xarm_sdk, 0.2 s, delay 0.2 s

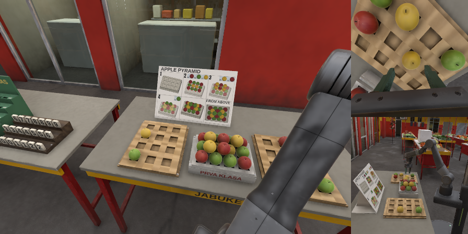R 587 -139 81, -1 21 -98, -38 -91 -19, 67. Base. Camera -95 48 626, 67 45 -59, 56 -83 0
arm.set_servo_cartesian([587.1, -138.5, 80.9, -169.0, 5.0, -21.6])
arm.set_gripper_position(517)
base.move(0.0, 0.0, 0.0)

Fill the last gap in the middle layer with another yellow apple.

arm.set_servo_cartesian([589.4, -144.5, 70.0, -168.9, 5.1, -21.6])
base.move(0.1, 0.2, 0.0)
